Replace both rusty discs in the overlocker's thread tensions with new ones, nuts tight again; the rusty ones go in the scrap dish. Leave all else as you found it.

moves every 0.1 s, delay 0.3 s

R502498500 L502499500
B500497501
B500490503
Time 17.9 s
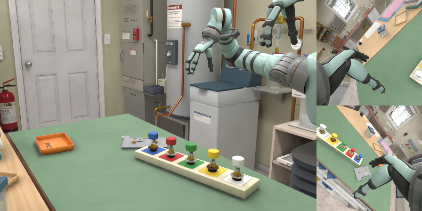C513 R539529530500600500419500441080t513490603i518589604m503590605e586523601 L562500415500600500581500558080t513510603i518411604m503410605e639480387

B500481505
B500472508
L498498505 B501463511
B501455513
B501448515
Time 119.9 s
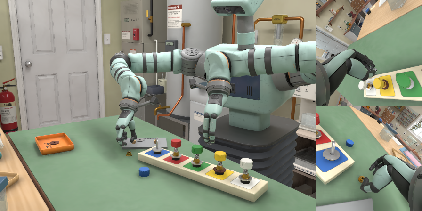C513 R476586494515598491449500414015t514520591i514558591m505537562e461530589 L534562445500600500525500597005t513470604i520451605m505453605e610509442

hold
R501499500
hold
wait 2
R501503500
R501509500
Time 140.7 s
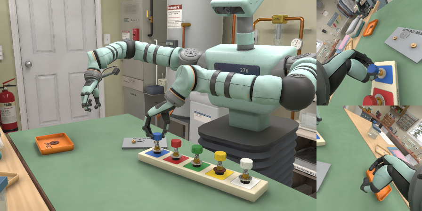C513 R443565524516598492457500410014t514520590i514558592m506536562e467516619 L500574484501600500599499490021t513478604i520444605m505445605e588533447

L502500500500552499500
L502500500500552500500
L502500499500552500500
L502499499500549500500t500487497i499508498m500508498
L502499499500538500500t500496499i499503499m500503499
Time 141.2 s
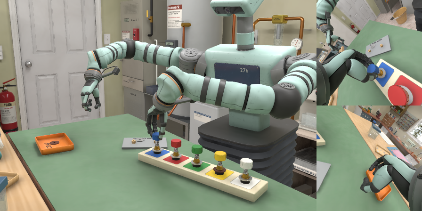C513 R443565524516598492457500410014t514520590i514558592m506536562e467516619 L500574484500600499548499412021t513478604i520444605m505444605e580539453

L502500499499524500500t500501500i500499500m500499500
L502500499499511500500t500501500i500499500
L502499500499501500500t500502500i500499500m500499500
L502499500499492500500t500503500i500498500m500498500
L502499500500482500500t500505500i500496500m500496500e512512486
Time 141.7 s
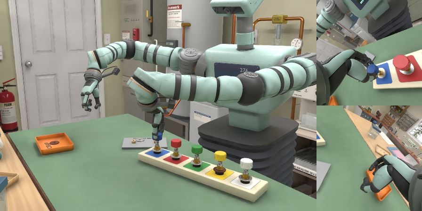C513 R443565524516598492457499410014t514520590i514558592m506536562e467516619 L500574484500600501473500404023t513479604i520442605m505443605e563534469

L503499500500468500500t500504500i500496500m500495500
L503498500500456500500t500502500m500497500
L502498500500450500500i500499500e536518471
L502498500501449501500
R501499501 L501498501501449501500i500501500
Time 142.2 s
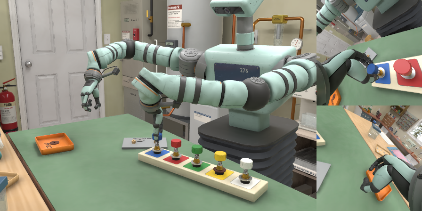C513 R443565524516598492457500410014t514520590i514558592m506536562e467516619 L500574484500600499499499400032t513483604i520438606m505439605e569538463

L501498501500450500500
L501498501500450501500
L502498501501450501500e509488493
L502498501501449501500
L501498500500449500500
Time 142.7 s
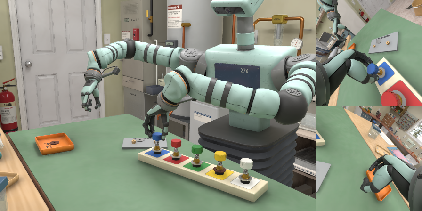C513 R443565524516598492457500410014t514520590i514558592m506536562e467516619 L500574484501600499581499441033t513484604i520438606m505437605e586542450

L501498500500449500500
L501498500500449501500
L501498500500449500500
L501498500500449500500
L501498501499449500500e464466534
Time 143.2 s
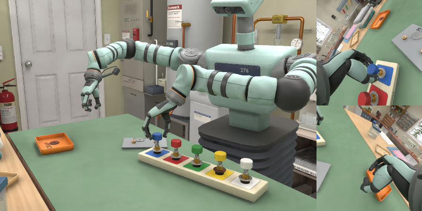C513 R443565524516598492457500410014t514520590i514558592m506536562e467516619 L500574484501600500595499533033t513484604i520438606m505437605e584532450

L501497500499451499500t500497500i500504500m500503500
L501497500499462499500t500495500i500506500m500505500
L502497500500475500500i500506500m500505500
L502497500500488500500t500496500i500506500m500505500
L502498500t500501500i500506500m500505500
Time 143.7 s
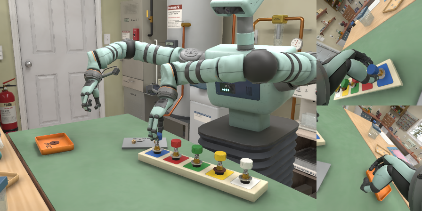C513 R443565524516598492457500410014t514520590i514558592m506536562e467516619 L500574484500600500528500596032t513483604i520439606m505438605e567516464

Li499501500m500505500
L502498501500500500500t501495499i499504499m500502499
Lt501486497i499506498m500503498
L502499501500501500500t502481495i499510497m500506497
L502498501500507500500m500507497
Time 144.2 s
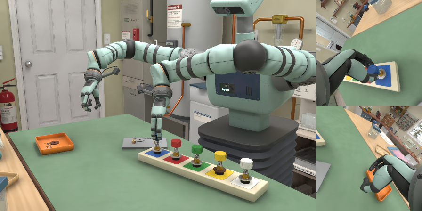C513 R443565524516598492457500410014t514520590i514558592m506536562e467516619 L500573484500600500506500600024t512482605i521445606m505445606e564512470

L501498500500516500500t502486497i498509497m500506498
L501499500501531500500i498510497m500507498
L502499500501544500500i498509497m500506498
L502499500501550501500t502486496i498510497
L502499501500551501500t502484496i498511497m500507497
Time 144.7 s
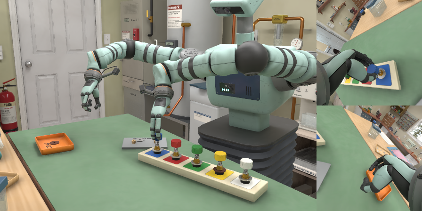C513 R443565524516598492457500410014t514520590i514558592m506536562e467516619 L500573484500600500518500598021t512479604i521445606m505445605e565514467

L502499501500551500500t502482495m500508497
L502499501500551500500t502481494i498512496
L502499500501552500500
L502499500501552500500
L502499500501551501500e506520499
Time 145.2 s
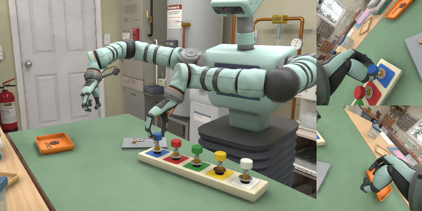C513 R443565524516598492457500410014t514520590i514558592m506536562e467516619 L500573484501600500588499547021t512479604i521445606m505445605e581529451

L501499500501551500500
L501499500501551500500
L502499500501551500500
L502499500500551500500
L501498501500552500500
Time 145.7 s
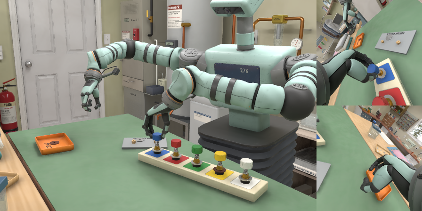C513 R443565524516598492457500410014t514520590i514558592m506536562e467516619 L500574484501600499588499453021t512478604i521445606m505445605e588539448

L502498500500551500500
L502498500500549501500t501487496i498510497m499507497
L502498500499538501500t500495499i499503499m500502499
L502498500499524500500t500501500i500499500m500499500
Li500499500m501498500
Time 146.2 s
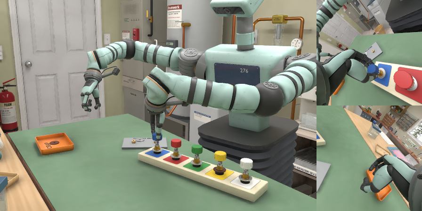C513 R443565524516598492457500410014t514520590i514558592m506536562e467516619 L500574484500600501511501401021t512478604i521444606m505444605e571539460

L502499500499500500500t500502500i500499500m500498500
L502499500499491500500t499502500i500498500m500498500
L503498500499482500500t499505500i500494500m500495500
L503498500500468500500t500504500i500494499
L502499500500456500500t500502500i499497499m500497500
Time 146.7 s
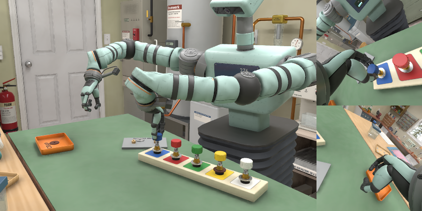C513 R443565524516598492457500410014t514520590i514558592m506536562e467516619 L500574484500600501472501404025t513480604i521442606m506442605e562534470

L502499500500450500500
L502498500500449501500
L502498500501449501500i500501500
L502499501501449501500
L501499501500450501500
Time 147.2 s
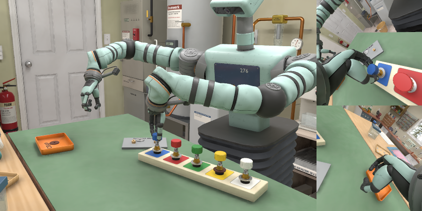C513 R443565524516598492457500410014t514520590i514558592m506536562e467516619 L500574484501600499536499407034t512484604i520437605m505438605e577540456

L501498501500450501500
L502498501501449501500e498485500
L501498500501449501500
L501498500500449500500
L501498500500449500500
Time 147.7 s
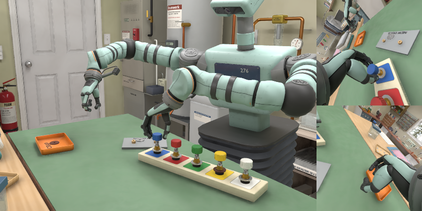C513 R443565524516598492457500410014t514520590i514558592m506536562e467516619 L500574484501600499597499476033t512484604i520438605m505438605e589535447

L501498500500449500500
L501498500500449500500
L501498500499449500500
L501498500499451499500t500497500i500502500m500503500
L502497500499462499500t500495500i500504500m500505500
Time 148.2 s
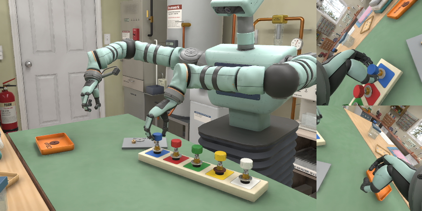C513 R443565524516598492457500410014t514520590i514558592m506536562e467516619 L500574484500600501575499566033t512484604i520438605m505438605e578524454

L502497500500476500500m500505500
L502498500500488500500t500499500i500504500m500505500
L502498500500496500500t501502500i500504500m500505500
Li500504500m500506500
Li500504500m500500499
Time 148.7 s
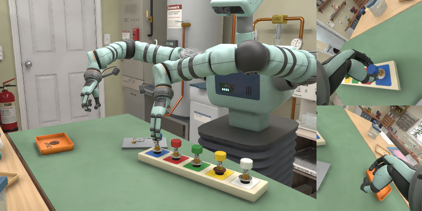C513 R443565524516598492457500410014t514520590i514558592m506536562e467515619 L500574484500600500509500600026t512481604i520441605m505442605e564512469

L501499501500501500500t500495500i500501500m500503499
L502499501500507500500t501488498i499503499m500506497
L502498501500516500500t501482496i499506498m499509497
L502499501500531500500t501487497
L502499500500545500500t500489497m500508497
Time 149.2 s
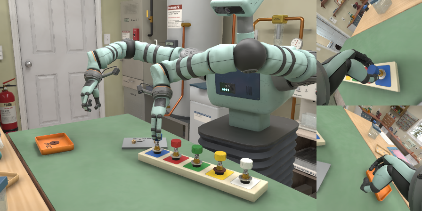C513 R443565524516598492457500410014t514520590i514558592m506536562e467515619 L500574484500600500506500600025t513483604i520445605m505444606e564512470

L502499500501550500500t500489497
L502499500500551500500t500486496i499507498m500509496
L502499500500551500500t500484496i499508498m499510496
L502499501501551500500t500484495
L502499500501552501500
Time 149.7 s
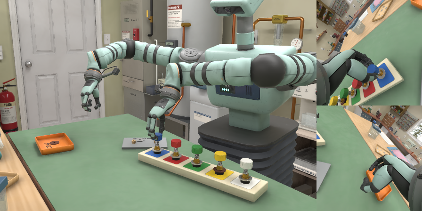C513 R443565524516598492457500410014t514520590i514558592m506536562e467515619 L500574484500600500564499577022t514479604i520445605m506445605e575522456

L502499500501552501500
L502498500500551500500
L501498499500551500500e495518505
L501499499501551500500
L502499500501552500500
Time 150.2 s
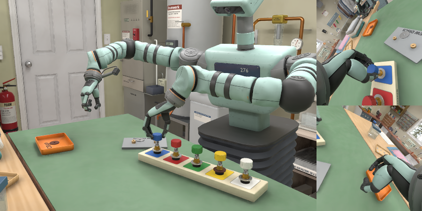C513 R443565524516598492457500410014t514520590i514558592m506536562e467515619 L500574484501600500599499490021t513478604i520445605m505445605e588535447

L501498500501552500500
L501498500501551500500
L502499500500551500500t498484496m500510496
L501498500500549500500t498488497i499506498m500508497
L501498500500538499500t500496499i500502499m500503499
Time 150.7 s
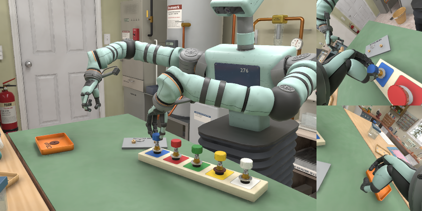C513 R443565524516598492457500410014t514520590i514558592m506536562e467516619 L500574484500600499547500412021t514479604i520445605m505445605e580540454

L502498500499524499500t501500500i500499500m500499500
L502498500499511500500t500501500i500499500m500499500
L502498500499500500500t500502500i500498500m500498500
L502498500499491500500t499503500i500498500m500498500
L502499500500483500500t499504500i500496500m500496500
